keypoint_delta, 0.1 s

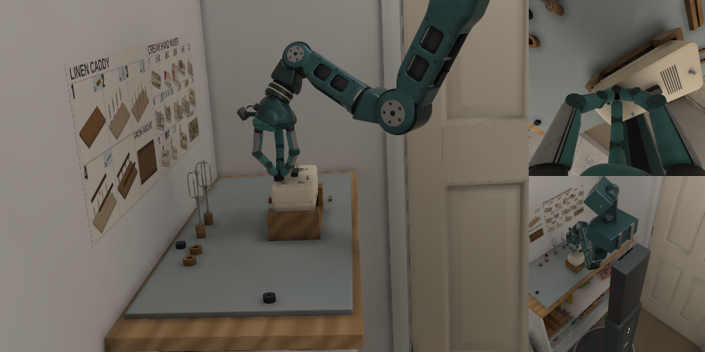R 3 372 1483, 1 100 0, 93 -1 36, 10, tips 0 -13 152, 12 7 153, -12 7 153. Base. Camera 527, -2 25 97, 100 8 0

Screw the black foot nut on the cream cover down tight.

R500499501503500500492500502t500500500i500500500m500500499 B500500500
